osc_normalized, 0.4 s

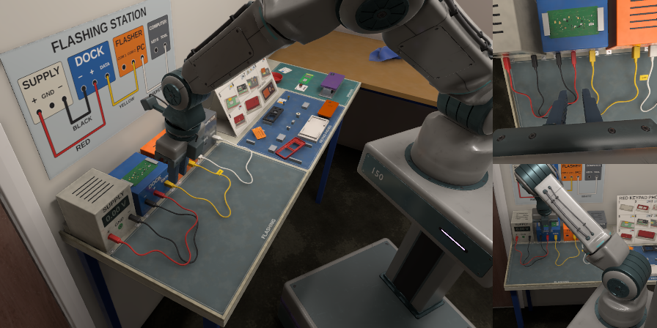R 564 -268 134, 11 -13 -99, -80 -60 -1, 22. Base. Camera 722 318 666, -38 -67 -64, -89 45 5

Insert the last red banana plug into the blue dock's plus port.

[-0.049, 0.073, 0.104, 0.000, 0.000, 0.000, 0.60, 0.000, 0.000, 0.000]
